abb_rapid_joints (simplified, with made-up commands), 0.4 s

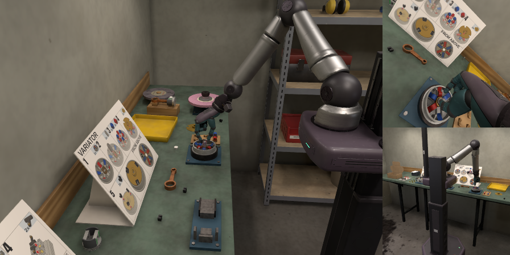R joints 65 54 34 110 -23 -2 -30, 486 -213 101, -2 0 -100, 100 7 -2, 10, tips 15 30 124, 15 65 125, 7 44 65, -10 42 58, -22 41 53. Torso joints 839. Base. Camera 443 925 709, 8 -89 -44, -100 -9 0
MoveAbsJ [64.9,53.9,34.4,109.7,-22.7,-2.2,-30.1], v10, fine, tool0;
g_MoveTo 9.7;
Set_thumb [14.6,29.6,124.0];
Set_index [15.3,64.8,125.3];
Set_middle [6.5,43.9,65.3];
Set_ring [-9.8,41.8,58.1];
Set_little [-22.1,41.0,52.9];
Set_torso [838.6];
Set_base [0.0,0.0,0.0];

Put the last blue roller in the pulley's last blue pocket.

MoveAbsJ [82.9,67.6,53.5,98.8,-31.9,22.8,-52.8], v200, fine, tool0;
g_MoveTo 10.1;
Set_thumb [14.6,29.2,124.0];
Set_index [15.2,64.6,125.3];
Set_middle [6.5,43.6,71.2];
Set_ring [-9.8,41.0,63.7];
Set_little [-21.9,40.5,57.2];
